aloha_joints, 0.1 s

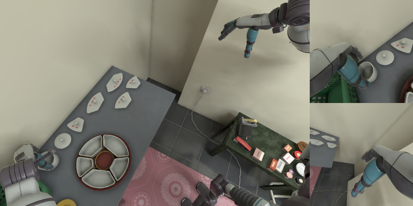R joints 92 68 -33 127 -107 100 -133, 597 -327 408, 0 0 -100, 100 0 0, 119, tips 21 -14 152, 30 130 154, 6 130 155. L joints 82 70 -59 81 62 -54 30, 798 628 89, 0 -1 -100, -96 -27 0, 92, tips 22 -2 153, 34 -115 155, 9 -114 155. Torso joints 454. Base. Camera 396 352 898, 34 -35 -87, -64 -77 7
[1.427, 1.216, -1.033, 1.414, 1.077, -0.935, 0.531, 0.78, 0.022, -0.002, 0.153, 0.034, -0.115, 0.155, 0.009, -0.114, 0.155, 1.606, 1.178, -0.580, 2.217, -1.867, 1.745, -2.315, 1.00, 0.021, -0.014, 0.152, 0.030, 0.130, 0.154, 0.006, 0.130, 0.155, 0.454, 0.000, 0.000, 0.000]

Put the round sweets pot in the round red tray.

[1.411, 1.213, -1.035, 1.410, 1.070, -0.918, 0.537, 0.78, 0.022, -0.002, 0.153, 0.034, -0.115, 0.155, 0.009, -0.115, 0.155, 1.606, 1.178, -0.580, 2.217, -1.867, 1.746, -2.315, 1.00, 0.021, -0.014, 0.152, 0.030, 0.130, 0.154, 0.006, 0.130, 0.155, 0.454, 0.000, 0.000, 0.000]
